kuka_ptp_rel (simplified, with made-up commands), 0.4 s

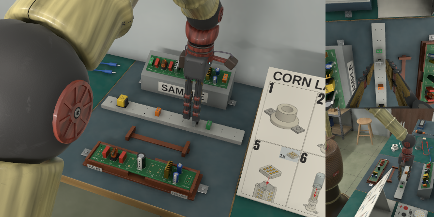R joints -11 39 21 69 0 51 -91, 726 139 927, 0 0 -100, -98 -22 0, 38. Torso joints 251. Camera 54 -182 1520, 66 41 -63, 55 -84 2

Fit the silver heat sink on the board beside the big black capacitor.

PTP_REL {A1 -0.03, A2 0.76, A3 0.35, A4 -0.19, A5 0.00, A6 -0.94, A7 0.04}
